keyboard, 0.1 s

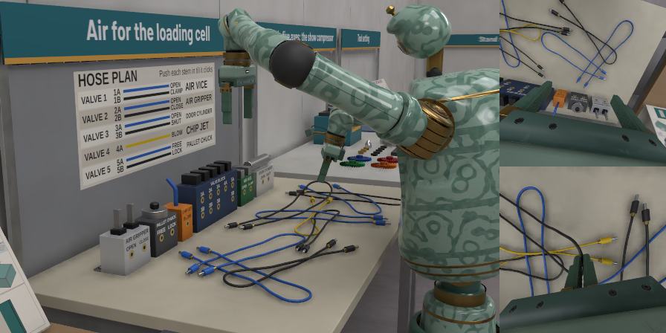R 233 435 1951, -29 96 1, 6 1 100, 5. L -29 171 1461, 0 100 0, -40 0 -92, 110. Base. Camera 532, 0 20 98, 100 0 0

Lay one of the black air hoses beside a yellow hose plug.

R> d8 f15 w12 x5
